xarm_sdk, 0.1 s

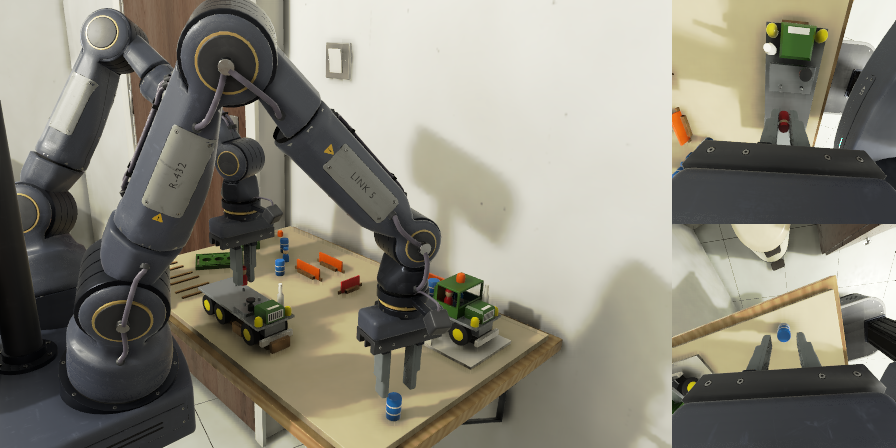R 344 -426 72, 0 0 -100, -97 26 0, 36. L 334 -52 108, 0 1 -100, -100 1 0, 14. Base. Camera -162 -840 531, 64 69 -33, 74 -67 2
right.set_servo_cartesian([344.2, -426.2, 72.3, -179.9, 0.3, -104.9])
right.set_gripper_position(276)
left.set_servo_cartesian([334.1, -51.7, 108.3, 180.0, 0.3, -90.3])
left.set_gripper_position(111)
base.move(0.0, 0.0, 0.0)

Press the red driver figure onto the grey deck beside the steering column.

left.set_servo_cartesian([313.9, -82.8, 108.7, 179.9, 0.0, -90.4])
left.set_gripper_position(3)
base.move(0.0, 0.1, 0.0)
